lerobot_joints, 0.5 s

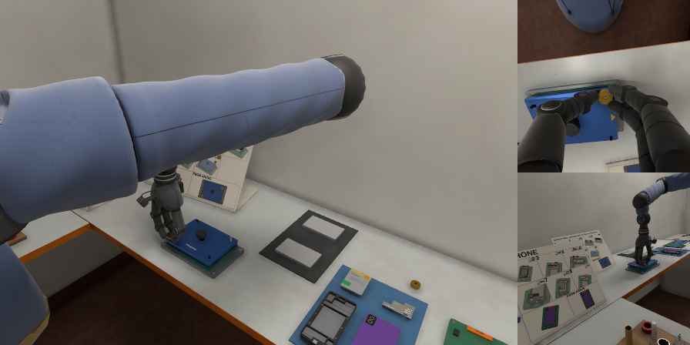R joints 92 29 -109 123 -74 -8 114, 577 -77 63, 0 0 -100, 38 92 0, 14, tips 0 -19 176, 15 16 178, -15 17 177. Torso joints 731. Base. Camera -61 -608 695, 82 34 -47, 40 -91 4
{"j1.pos": 92.4, "j2.pos": 29.5, "j3.pos": -109.0, "j4.pos": 122.6, "j5.pos": -74.2, "j6.pos": -7.9, "j7.pos": 114.2, "grip.pos": 9, "thumb_x.pos": 0.0, "thumb_y.pos": -19.5, "thumb_z.pos": 176.2, "index_x.pos": 15.2, "index_y.pos": 16.4, "index_z.pos": 177.6, "middle_x.pos": -15.2, "middle_y.pos": 17.2, "middle_z.pos": 177.2, "t1.pos": 731.2, "forward.pos": 0.0, "left.pos": 0.0, "turn_left.pos": 0.0}

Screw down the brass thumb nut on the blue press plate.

{"j1.pos": 91.7, "j2.pos": 29.4, "j3.pos": -108.2, "j4.pos": 122.7, "j5.pos": -75.2, "j6.pos": -8.2, "j7.pos": 139.2, "grip.pos": 11, "thumb_x.pos": 0.0, "thumb_y.pos": -21.5, "thumb_z.pos": 176.4, "index_x.pos": 15.2, "index_y.pos": 19.0, "index_z.pos": 177.8, "middle_x.pos": -15.2, "middle_y.pos": 19.9, "middle_z.pos": 177.2, "t1.pos": 730.8, "forward.pos": 0.0, "left.pos": 0.0, "turn_left.pos": 0.0}
